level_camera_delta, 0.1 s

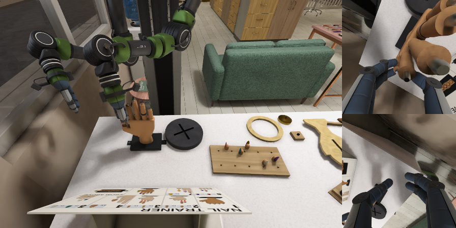R -393 411 483, 12 98 -17, -55 21 81, 25, tips 0 -22 146, 12 21 147, -12 21 147. L -193 420 429, -5 99 11, 43 12 -90, 7, tips 0 13 143, 12 -12 146, -12 -12 146. Camera 584, -2 69 72, 100 3 0

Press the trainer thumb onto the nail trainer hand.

R500500500500500500501t500500500i500500500m500500500 L501508500500500500493t500476488i500526486m500525486
